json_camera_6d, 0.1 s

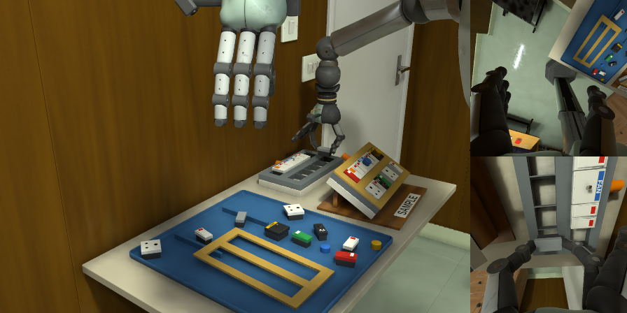R 288 -30 1516, 3 94 35, -78 -20 60, 39, tips 0 -29 144, 23 103 129, 0 27 146, -23 102 130. L 26 -74 597, 2 94 35, 28 -34 90, 126, tips 0 76 145, 23 -74 147, 0 -74 147, -23 -74 147. Base. Camera 598, -2 -94 -35
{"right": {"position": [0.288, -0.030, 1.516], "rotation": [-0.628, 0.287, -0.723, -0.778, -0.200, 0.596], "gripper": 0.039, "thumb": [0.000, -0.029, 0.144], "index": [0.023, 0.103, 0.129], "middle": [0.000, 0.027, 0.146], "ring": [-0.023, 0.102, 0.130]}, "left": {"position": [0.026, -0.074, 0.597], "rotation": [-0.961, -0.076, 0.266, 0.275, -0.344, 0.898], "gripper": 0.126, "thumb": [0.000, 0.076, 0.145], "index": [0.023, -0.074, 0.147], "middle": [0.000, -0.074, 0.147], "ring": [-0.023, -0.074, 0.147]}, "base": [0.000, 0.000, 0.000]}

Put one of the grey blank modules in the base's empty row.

{"right": {"position": [0.288, -0.025, 1.518], "rotation": [-0.628, 0.287, -0.723, -0.778, -0.200, 0.596], "gripper": 0.024, "thumb": [0.000, -0.010, 0.139], "index": [0.023, 0.103, 0.129], "middle": [0.000, -0.002, 0.136], "ring": [-0.023, 0.101, 0.130]}, "left": {"position": [0.026, -0.074, 0.597], "rotation": [-0.961, -0.076, 0.266, 0.275, -0.343, 0.898], "gripper": 0.126, "thumb": [0.000, 0.076, 0.145], "index": [0.023, -0.074, 0.147], "middle": [0.000, -0.074, 0.147], "ring": [-0.023, -0.074, 0.147]}, "base": [0.000, 0.000, 0.000]}
